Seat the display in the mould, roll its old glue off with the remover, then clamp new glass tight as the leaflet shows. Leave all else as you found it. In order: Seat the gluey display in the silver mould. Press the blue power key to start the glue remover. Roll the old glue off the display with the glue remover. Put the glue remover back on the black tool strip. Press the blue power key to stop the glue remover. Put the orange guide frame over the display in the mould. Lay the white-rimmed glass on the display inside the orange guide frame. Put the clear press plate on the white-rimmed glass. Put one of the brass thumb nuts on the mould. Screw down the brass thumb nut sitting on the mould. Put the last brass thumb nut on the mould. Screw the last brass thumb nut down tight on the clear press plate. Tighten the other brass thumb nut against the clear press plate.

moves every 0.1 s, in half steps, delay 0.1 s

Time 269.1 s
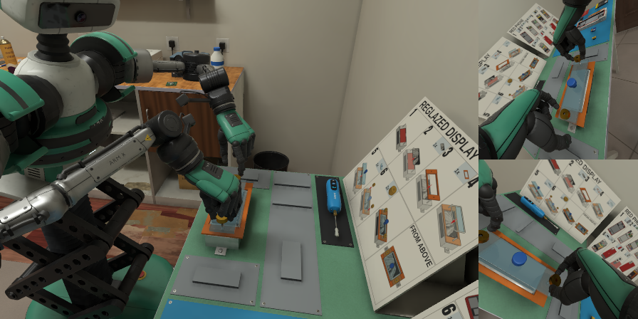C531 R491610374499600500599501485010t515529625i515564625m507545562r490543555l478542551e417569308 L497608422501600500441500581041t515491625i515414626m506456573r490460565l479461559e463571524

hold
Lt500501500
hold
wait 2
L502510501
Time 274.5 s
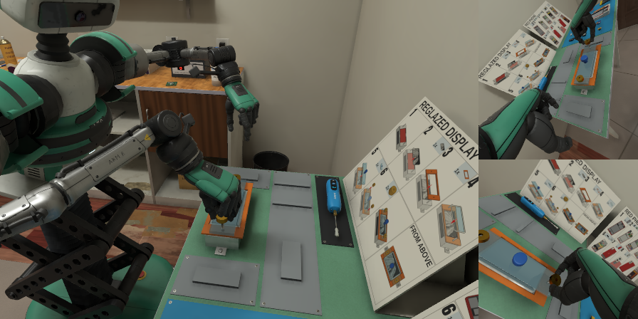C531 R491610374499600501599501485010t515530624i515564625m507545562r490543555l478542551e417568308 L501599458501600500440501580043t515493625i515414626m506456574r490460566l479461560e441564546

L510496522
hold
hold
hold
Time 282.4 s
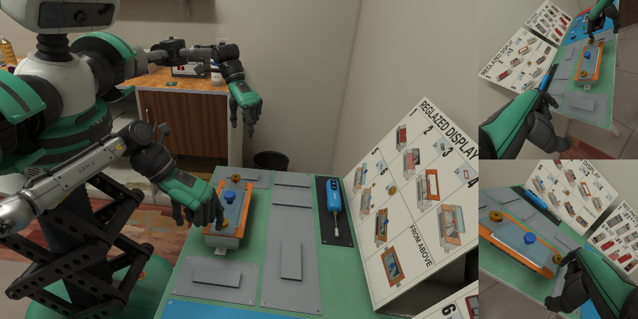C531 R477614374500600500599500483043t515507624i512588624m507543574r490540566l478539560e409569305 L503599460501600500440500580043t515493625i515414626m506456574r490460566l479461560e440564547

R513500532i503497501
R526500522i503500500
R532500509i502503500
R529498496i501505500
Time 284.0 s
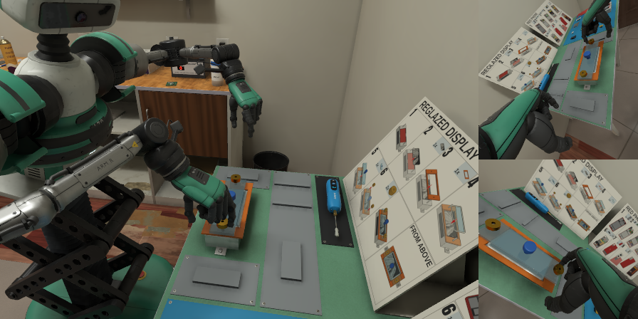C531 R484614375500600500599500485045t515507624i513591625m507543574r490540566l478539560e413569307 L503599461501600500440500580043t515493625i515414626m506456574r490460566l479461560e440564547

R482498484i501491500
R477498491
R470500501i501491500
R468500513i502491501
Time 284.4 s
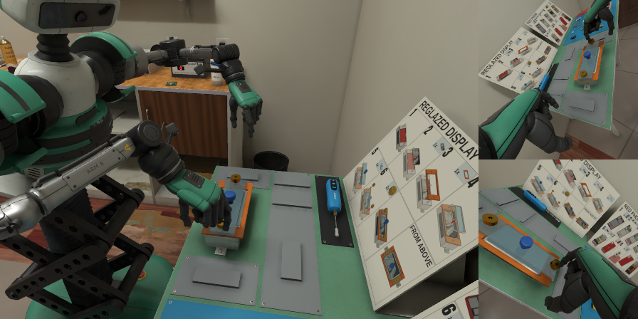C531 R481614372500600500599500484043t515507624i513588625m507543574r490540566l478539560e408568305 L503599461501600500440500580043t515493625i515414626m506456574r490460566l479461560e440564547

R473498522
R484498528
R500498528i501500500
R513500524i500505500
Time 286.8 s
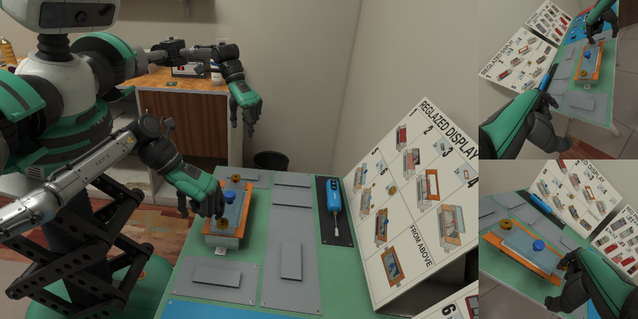C531 R482614380499600500599501485039t515508624i517579626m507543574r490540566l478539560e416570308 L503599461501600500440500580043t515493625i515414626m506456574r490460566l479461560e440564547

R514500478i499508500
R509500471i498509499
R501500464i498510499
R493500462i496506499
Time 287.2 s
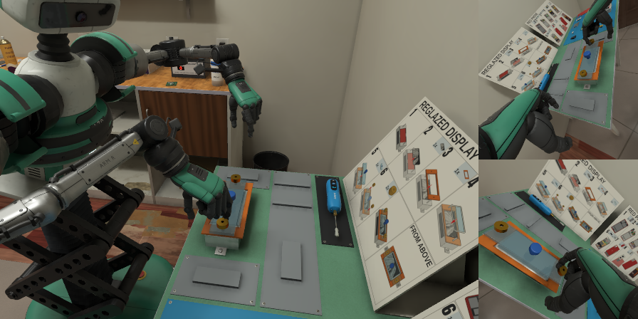C531 R484614377500600500599500486043t515508624i519588626m507543574r490540566l478539560e413570307 L503599461501600500440501580043t515493625i515414626m506456574r490460566l479461560e440564547

R482500475
R476498488i496496500
R472498502i497495500
R471500512i498493501
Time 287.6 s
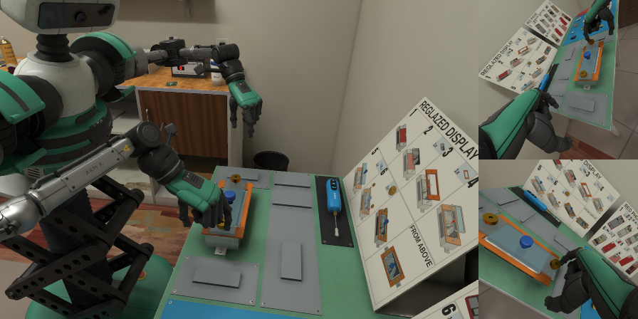C531 R481614372500600500599500484046t515507624i514593624m507543574r490540566l478539560e408569305 L503599460501600500440500580043t515493625i515414626m506456574r490460566l479461560e440564547

R475500521i501493501
R484500528i502492501
R498500533i503493501
R511502533i503496500
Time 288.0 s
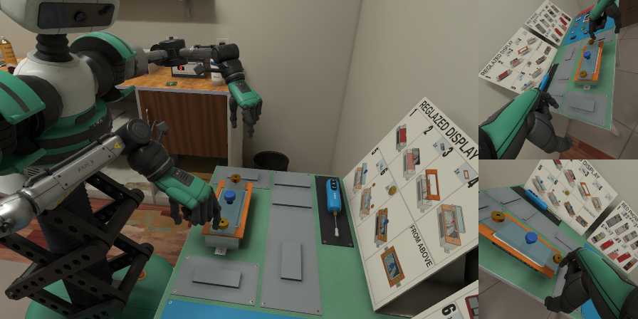C531 R477614375500600500599500483042t515507624i513585625m507543574r490540566l478539560e411570306 L503599460501600500440500580043t515493625i515414626m506456574r490460566l479461560e440564547

R524502521i502500500
R530500507i501503500e527498512
R529498496i500506500
R524498487i500509500
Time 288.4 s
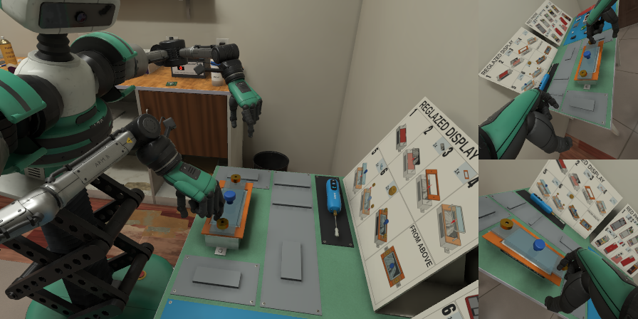C531 R481614380500600500599500485038t515508624i516578625m507543574r490540566l478539560e416570308 L503599461501600500440500580043t515493625i515414626m506456574r490460566l479461560e440564547

R517500477i498511500
R510500472i497511499
R505500475i497510499
R500500484
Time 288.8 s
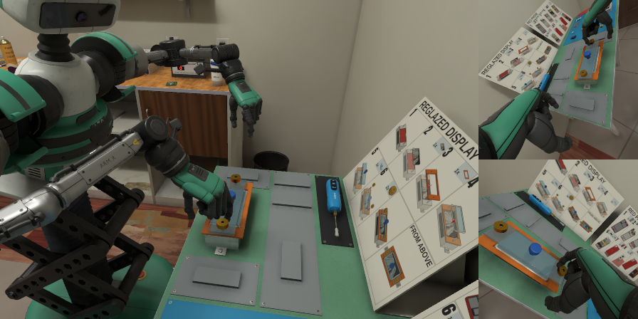C531 R484614377500600500599500486044t515508624i517591625m507543574r490540566l478539560e414569307 L503599461501600500440500580043t515493625i515414626m506456574r490460566l479461560e440564547

Ri497499500
Ri498497500
Ri498495501
Ri500494501
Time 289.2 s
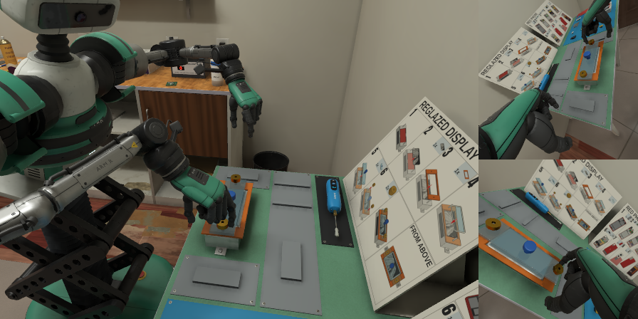C531 R484614375500600500599500485046t515507624i514593625m507543574r490540566l478539560e414569307 L503599461501600500440500580043t515493625i515414626m506456574r490460566l479461560e440564547

Ri500493501
Ri501493500
Ri501492500
Ri502492500
R496500502i502491501
Ri502491501
Ri501490501
R494500498i501489500
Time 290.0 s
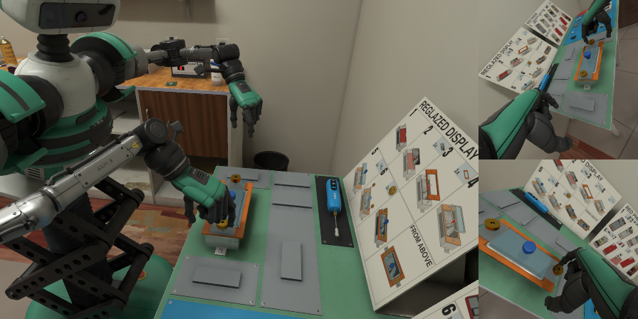C531 R485614375500600500599500484044t515507624i514590625m507543574r490540566l478539560e414569307 L503599461501600500440500580043t515493625i515414626m506456574r490460566l479461560e440564547

R489500488i501488500
R482500484
R476500485i501487500
R471500497i501487500
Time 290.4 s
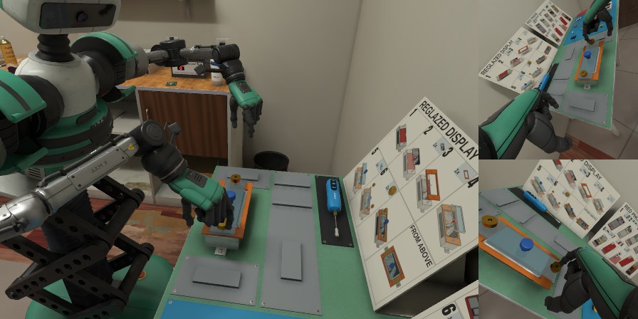C531 R483614373500600500599500484044t515507624i514589625m507543574r490540566l478539560e410569305 L503599461501600500440500580043t515493625i515414626m506456574r490460566l479461560e440564547

R467500508i502487500
R469498521
R480498527
R494500526i500506501
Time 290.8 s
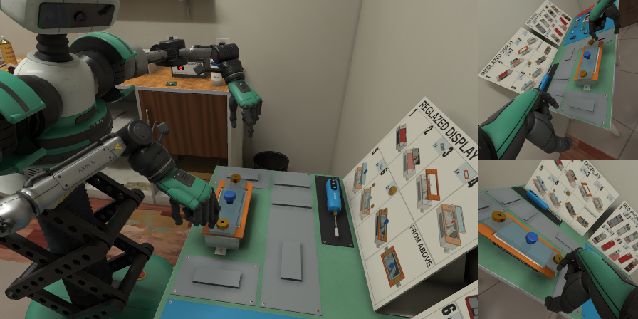C531 R477614375500600500599500484037t515507624i516576625m507543574r490540566l478539560e409569305 L503599461501600500440500580043t515493625i515414626m506456574r490460566l479461560e440564547

R506500524i499509500
R517500520i499508500
R528498513
R530498505i500504500
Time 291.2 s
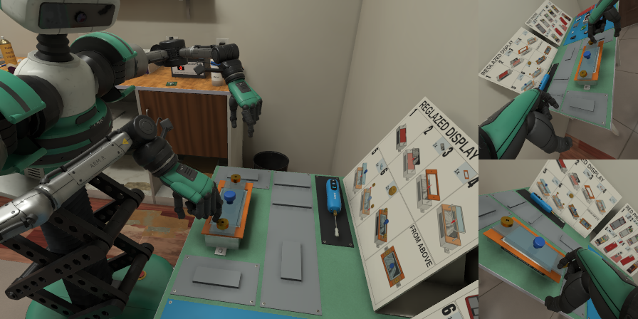C531 R479614380500600500599500485039t515508624i515580625m507543574r490540566l478539560e415571308 L503599461501600500440500580043t515493625i515414626m506456574r490460566l479461560e440564547

R529498493i500507500
R528498482i499509500
R531498469i498509500
R529492469i497509499
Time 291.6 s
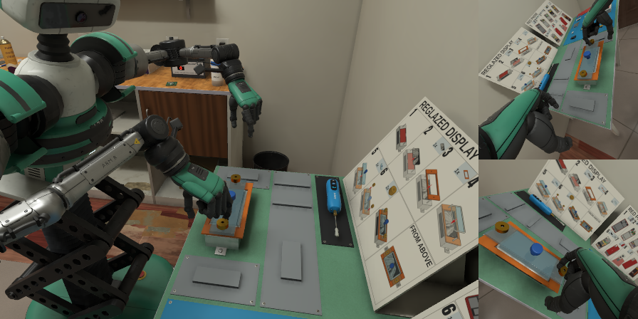C531 R485614378500600500599500485043t515508624i516587626m507543574r490540566l478539560e416571308 L503599461501600500440500580043t515493625i515414626m506456574r490460566l479461560e440564547

R516482482e497488497
R504474495i500498500e501484498
R499470502i501496500
R497478500
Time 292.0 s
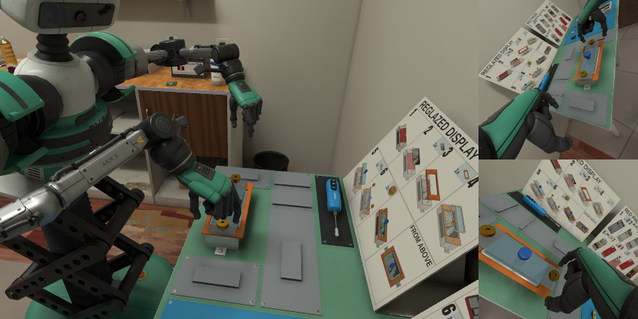C531 R487610375500600500599500485043t515507624i515588625m507543574r490540566l478539560e416568308 L503599461501600500440500580043t515493625i515414626m506456574r490460566l479461560e440564547

hold
hold
R500498500
hold
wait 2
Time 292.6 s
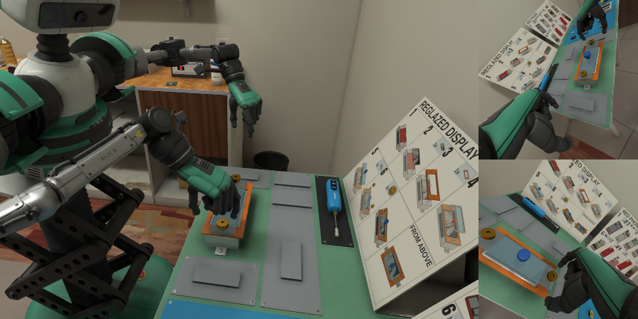C531 R487609375500600500599500485043t515507624i515587625m507543574r490540566l478539560e416568308 L503599461501600500440500580043t515493625i515414626m506456574r490460566l479461560e440564547

Rt500499501i500501501
Rt500495500i502506501m499501511
Rt500489501i505512501m498510532
Rt501484499i506513500m499539546
Rt501486498i506512498m501559537
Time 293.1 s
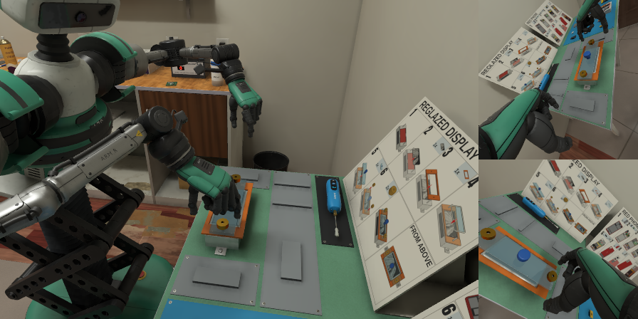C531 R487609375500600500599500485066t515496625i520599626m505555608r490540566l478539560e416568308 L503599461501600500440500580043t515493625i515414626m506456574r490460566l479461560e440564547

Ri504507498m502544517
Rm501525502
Rm500511500
Rm500507500
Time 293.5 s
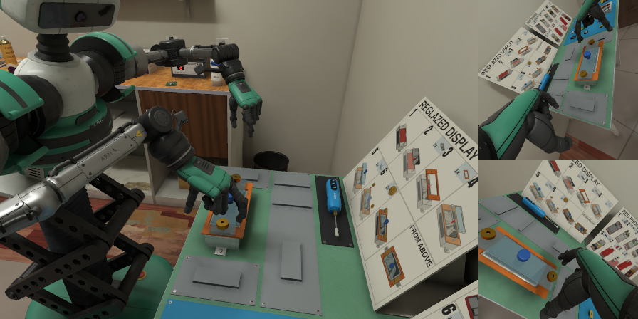C531 R487609375500600500599500485096t515488623i523606624m506603626r490540566l478539560e416568308 L503599461501600500440500580043t515493625i515414626m506456574r490460566l479461560e440564547

R500500500500496500500t500505501i500491501m500492499
R503500500500492500500t500511501i500485501m500489499
R504500498500486500500t499513501i500486501m500489500
R506502500500480500500t499513500i500488500m500489500
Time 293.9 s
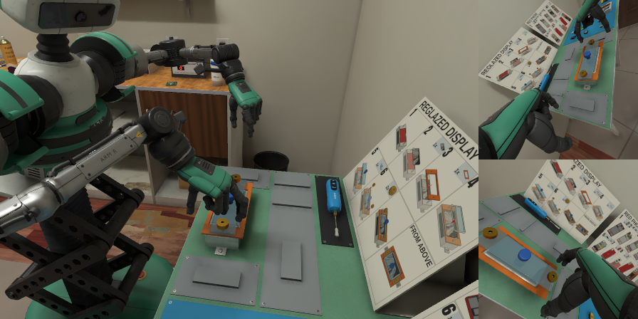C531 R488609375500600500599500490080t515498624i523592625m506595625r490540566l478539560e415568307 L503599461501600500440500580043t515493625i515414626m506456574r490460566l479461560e440564547

R507502498500474500500t500512500i500488500m500488500
R507502498500468500500t500512500i500489500m500488500
R510502498500466500500t500512500i500489500m500488500
R510504498500466500500t500510500i500495500m500495500
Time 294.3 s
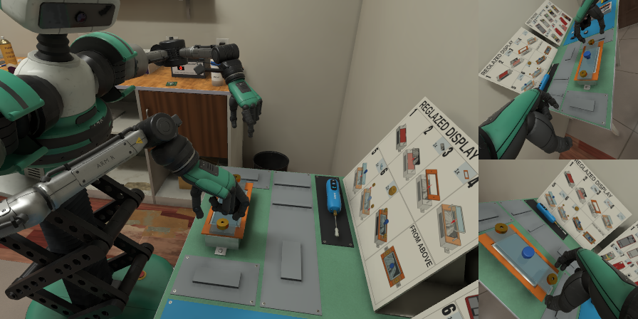C531 R489609375499600500599501510051t515513624i523578625m506579625r490540566l478539560e412567306 L503599461501600500440500580043t515493625i515414626m506456574r490460566l479461560e440564547

R508504499500468500500t500503500i500496500m500495500
R507502498500472500500t500503500m500497500
R504502498501478498500t500501500m500499500
R504500498501484498500t500506499i500496499m500497499r500500498l501500498
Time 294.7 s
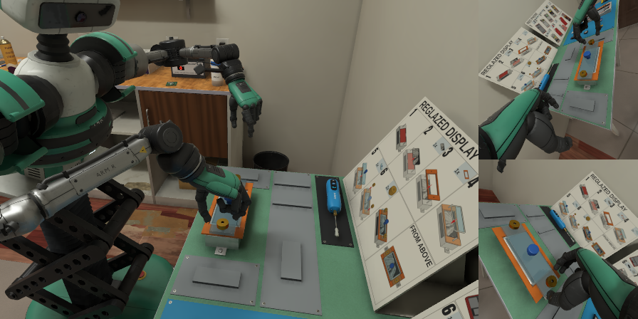C531 R491610375500600500595500530041t515518624i523574625m506575625r490540566l478539560e410567305 L503599461501600500440500580043t515493625i515414626m506456574r490460566l479461560e440564547

R500500500500474500500t500501500i500499500m500499500r500499500l501500500
R500500500500448500500t500505500i500498500m500497500r500500499l501500500
R500500500500426500500t500499500i500502500m500500501r500500501l500500501
R501500498500416500500
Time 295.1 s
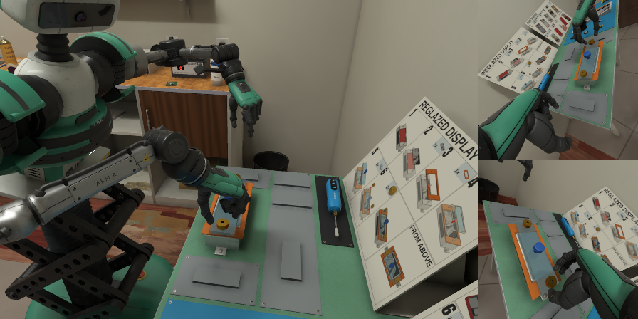C531 R491610375500600500581501559036t515522624i523572625m506573625r490540565l479539559e409568305 L503599461501600500440500580043t515493625i515414626m506456574r490460566l479461560e440564547

R500500500500414500500m500501500e526502509
R500500500500414500500
R500498500500416500500
R499498502500416500500
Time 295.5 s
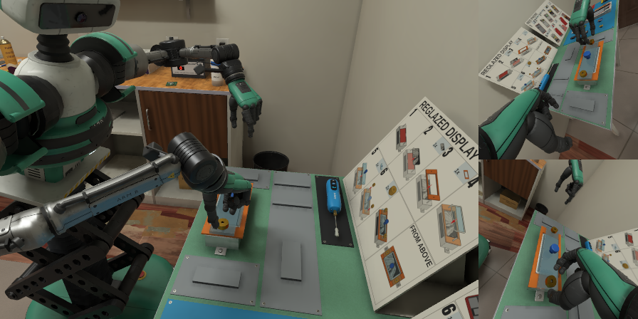C531 R491610374499600500535501594039t515520624i523574625m506574625r490540566l479539559e415569308 L503599461501600500440500580043t515493625i515414626m506456574r490460566l479461560e440564547

R499498502500416500500
R500500500500414500500
R500500500500414500500e566504543
R502500501500416500500
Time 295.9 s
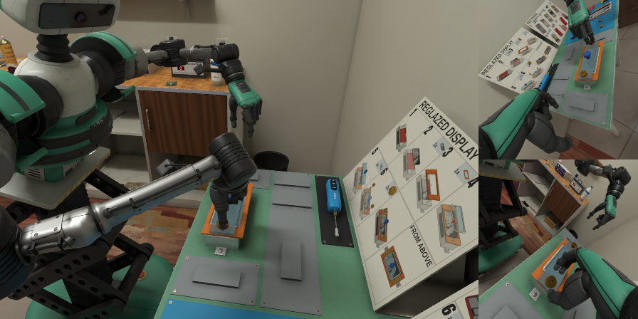C531 R491610374499600500477500597039t515520624i523574625m506574625r490540566l479539559e428572315 L503599461501600500440500580043t515493625i515414626m506456574r490460566l479461560e440564547

R500500500498416499500
R499502502498416499500
R499500502497416500500e555486549
R499500502497416500500e551462545
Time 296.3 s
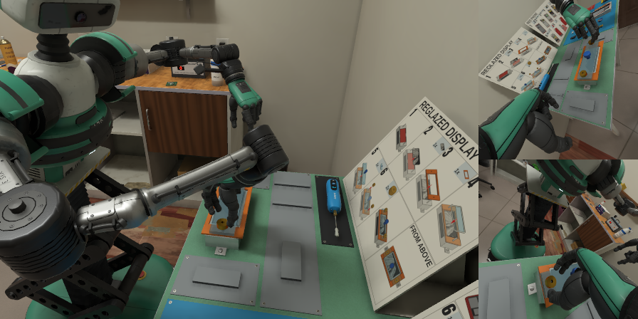C531 R491610375500600500427499568039t515520624i523574625m506574625r490540566l479539559e439571324 L503599461501600500440500580043t515493625i515414626m506456574r490460566l479461560e440564547

R500498500497432500500e534454534
R500498500500464500500
R500502500
R498512499e503496500
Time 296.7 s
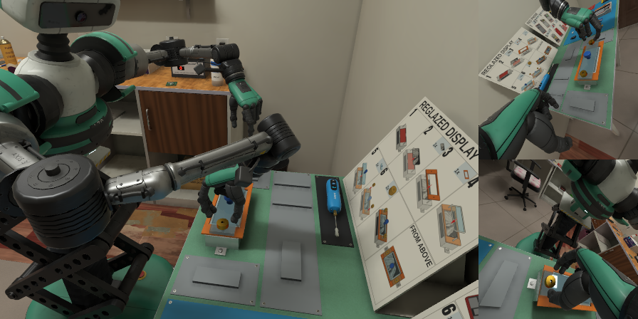C531 R491610375499600500410499543039t515520624i523574625m506574625r490540566l479539559e444565329 L503599461501600500440500580043t515493625i515414626m506456574r490460566l479461560e440564547

R501516498e500492497
R501516498e497494497
R500512500e498496499
hold
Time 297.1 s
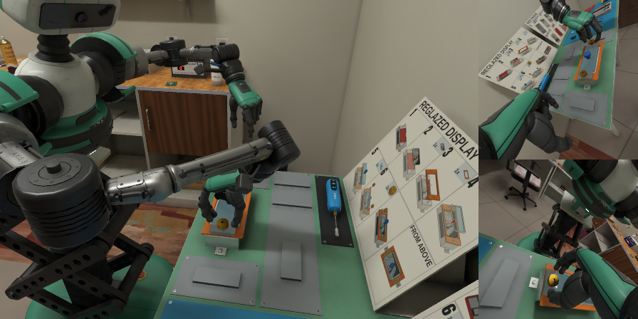C531 R491613375499600500410499543039t515520624i523574625m506574625r490540566l479539559e444564329 L503599461501600500440500580043t515493625i515414626m506456574r490460566l479461560e440564547

hold
hold
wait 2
R500502500t500504500i500496500m500495500
R500506500
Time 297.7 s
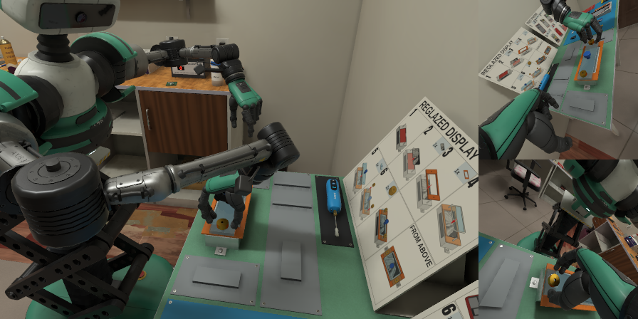C531 R491614374499600500410499543037t515521624i523573625m506573625r490540566l479539559e444564329 L503599461501600500440500580043t515493625i515414626m506456574r490460566l479461560e440564547

R500508500498500499500t500504500i500496500m500495500
R498506499t500503500i500496500m500495500
R498504499t500503500m500495500
Rt500503500i500496500m500495500
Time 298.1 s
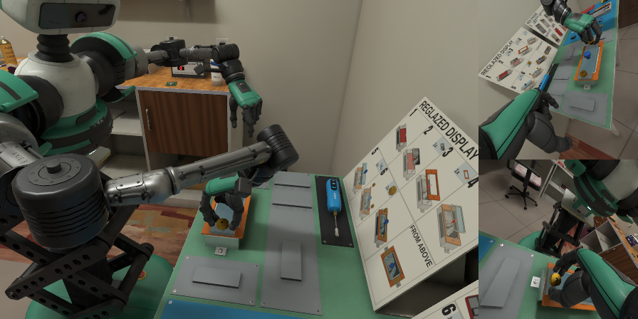C531 R491615374500600499410500543026t515525624i523568625m506566625r490540566l479539559e444564329 L503599461501600500440500580043t515493625i515414626m506456574r490460566l479461560e440564547

Rt500503500i500496500m500495500
Rt500503500m500498500
Rt500504500i500496500m500500499
Rt500499500i500496500
Ri500496500
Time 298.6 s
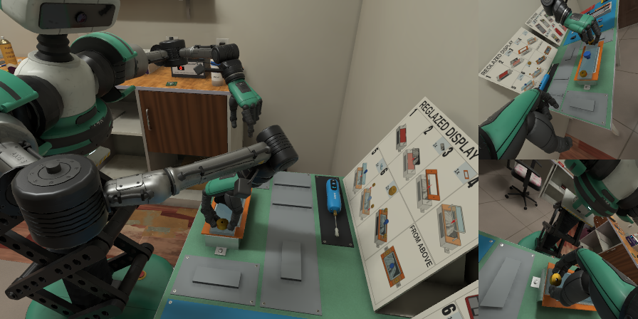C531 R491615374500600499410500543021t515528624i523563625m506564625r490540566l479539559e444565329 L503599461501600500440500580043t515493625i515414626m506456574r490460566l479461560e440564547

Rt500508498i500498499m500496499r500500499
Rt501516496i499495498m500492498r500500497l500500497
Rt501516496i499494498l501500497
Rm500493497r500500497
Ri499493498m500492497r500500497l501501498
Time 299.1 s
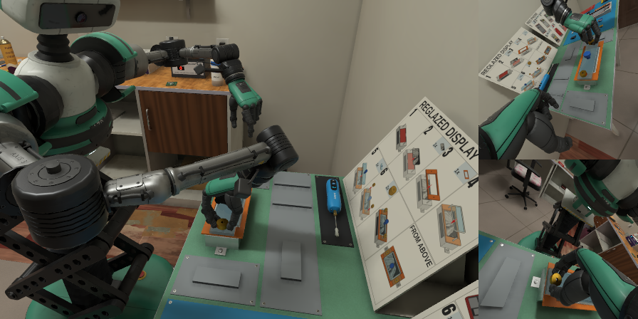C531 R491615374500600499410500543018t515530624i524562625m506563625r490540563l479539557e444565329 L503599461501600500440500580043t515493625i515414626m506456574r490460566l479461560e440564547

Rt501515496l500500498
R500498500500512500500m499492497r500500497l500500498
R500498500500536500500t501516495r500500497l500500498
R500498500500554500500i499493498m499491497l500501498
